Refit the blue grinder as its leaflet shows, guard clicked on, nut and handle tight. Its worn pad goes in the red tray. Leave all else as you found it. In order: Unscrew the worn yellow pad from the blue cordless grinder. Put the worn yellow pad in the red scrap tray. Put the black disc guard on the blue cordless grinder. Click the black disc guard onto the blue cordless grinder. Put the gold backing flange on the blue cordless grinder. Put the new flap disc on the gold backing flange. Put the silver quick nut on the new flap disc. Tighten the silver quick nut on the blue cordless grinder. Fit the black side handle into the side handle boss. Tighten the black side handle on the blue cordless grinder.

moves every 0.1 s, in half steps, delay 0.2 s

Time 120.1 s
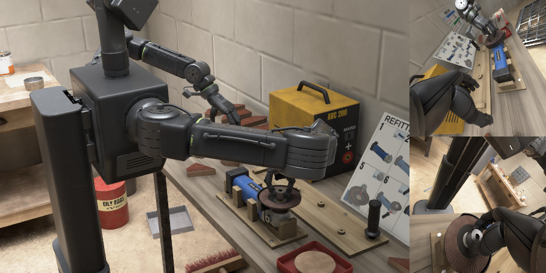C523 R544677560498600502408498538022t512521604i520554605m505557605r492536547l482535543e546613486 L508665640500600500416500554062t513498604i517424605m503423605r490423602l477424591e422599679

R498502499
R498504499
R498506499
hold
R498502499
hold
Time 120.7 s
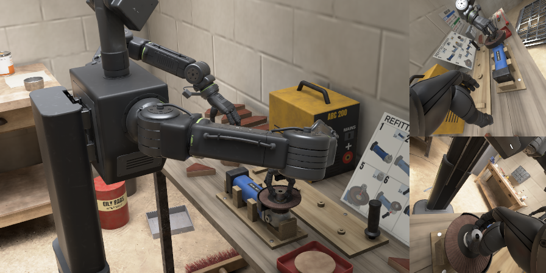C523 R544678560498600502408498538021t512521604i520554605m505556605r492536547l482535543e546613486 L507665640500600500416500554062t513498604i517424605m503423605r490423602l477424591e422599679

R498500499
Rt502514497m500492497
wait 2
R497498498498510499500t502518495i499492498m500490497
R497498498495522497500t502519494i499492497m500490496
R496498499495542497500t503521494i499490497m500488496
R496498499497564498500e486488458
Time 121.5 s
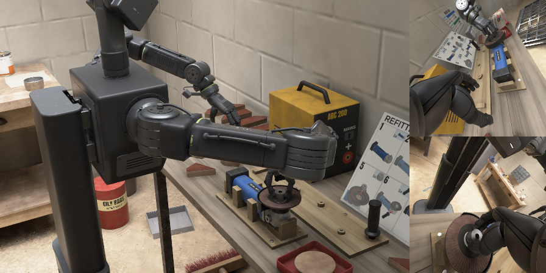C523 R544678560499600501409499542021t512521604i520554605m505556605r492536547l482535543e546613485 L508665640500600500416500554062t513498604i517424605m503423605r490423602l477424591e422599679

R496498499498594499500
R497500498501618498500
R497500498501628498500e468474431
R497500498503628500500
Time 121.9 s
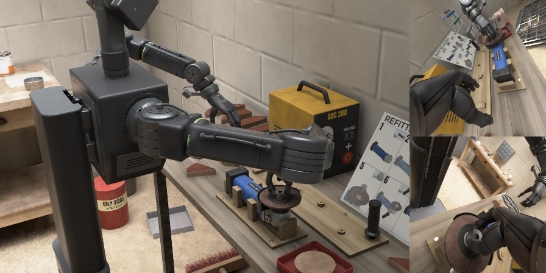C523 R544678560501600499430501571020t512521605i520553605m506556605r492536547l482535543e544611480 L507665640500600500416500554062t513498604i517424605m503423605r490423602l477424591e422599679

R496500499503624502500e473494454 Le503498500
R496500499503622502500e476530461 Le502498501
R496502499504624501500
R498500499504634498500
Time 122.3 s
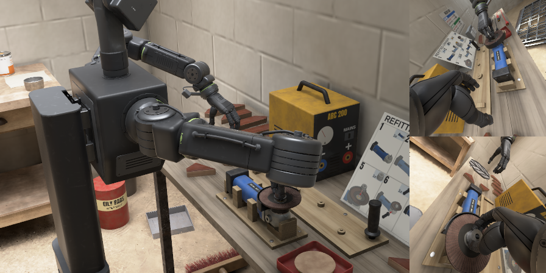C523 R543678561500600498500502600020t512522604i520553605m506557605r492536547l482535543e538609468 L507665641500600500416500554062t513498604i517424605m503423605r490423602l477424591e422599679

R500500500504642498500t505520493
R500500503505648496500e533542567
R499500504504642498500e553502608
R497500505504620498500e566426639
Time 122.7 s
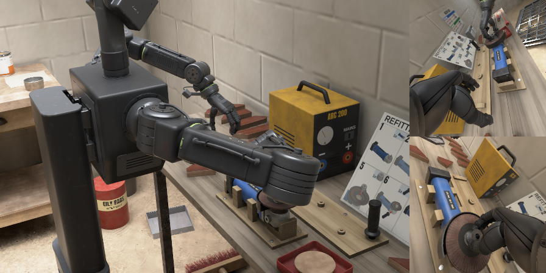C523 R543678561499600498560502580020t512523604i521553605m506557605r492536547l482535543e537615468 L507665640500600500416500554062t513498604i517424605m503423605r490423602l477424591e422599679

R499500502500596497500e558374658
R501500498498578496500e539352660
R503500495495574497500e518366652
R503500495497590498500e497380664
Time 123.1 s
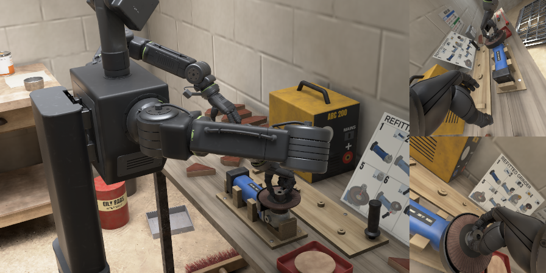C523 R543678562499600501597501523019t512524604i520552605m506558605r492536547l482535543e548603492 L508665640500600500416500554062t513498604i517424605m503423605r490423602l477424591e422599679

R503500495497612498500e481398670
R503500495497620498500e469416659
R501498496497614498500e463436633
R500498497498582499500e470458589
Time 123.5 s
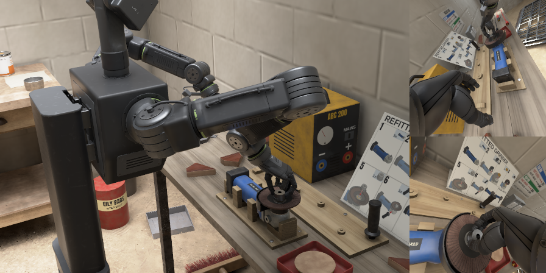C523 R544679561499600501595501470019t514523604i521552605m506557605r492536547l482535543e546586517 L507665640500600500416500554062t513498604i517424605m503423605r490423602l477424591e422599679

R497498498498548499500
hold
Rt502518494m498486495
R497500498500502500500
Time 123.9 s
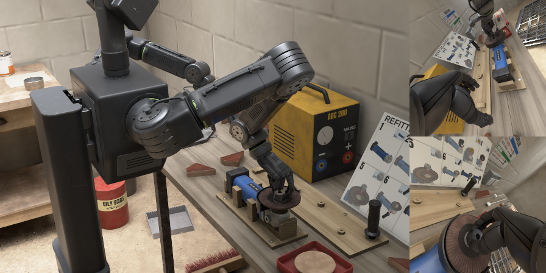C523 R544678561500600500579500439019t515524604i521553605m506558605r492536547l482535543e542581528 L508665640500600500416500554062t513498604i517424605m503423605r490423602l477424591e422599679

hold
R497498498
hold
Rt500518494
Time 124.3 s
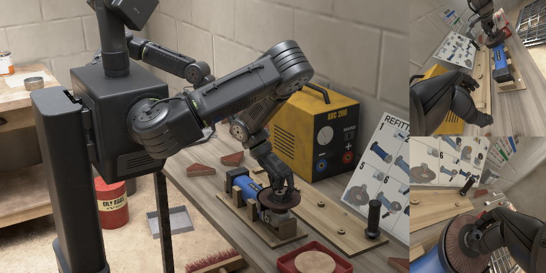C523 R544678561500600500578500438019t515524604i520553605m504557605r492536547l482535543e542580528 L508665640500600500416500554062t513498604i517424605m503423605r490423602l477424591e422599679

hold
Rt499513496i499494498m500490496
Rt500504499i500498499m500497499e495494507
R497500498500498500500t500499500i500501500m500501500
R497500498500496500500t500499500i500501500m500501500
R497500498500490500500t500498500i500502500m500501500
R497500498500478500500t500497500i500502500m500502500
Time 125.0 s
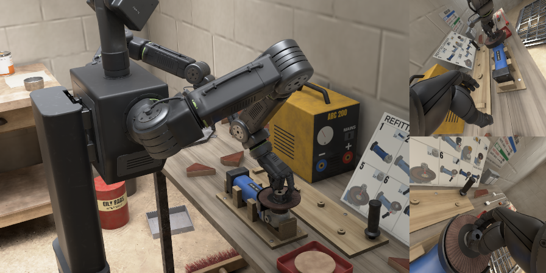C523 R544678561500600500579500438022t515522604i521555605m504559606r492536547l482535543e542580529 L507665640500600500416500554062t513498604i517424605m503423605r490423602l477424591e422599679

R498500496500458500500t499494500i499507500m500505500r500500501l500500501e496486495
R498498496500422500500t498495500i499508500m501505499r500499503l500499503
R496498495500386500500i499505500m501502500r500498506l501497504e509486435
R495498494500362500500r500500504l500499503e526516376
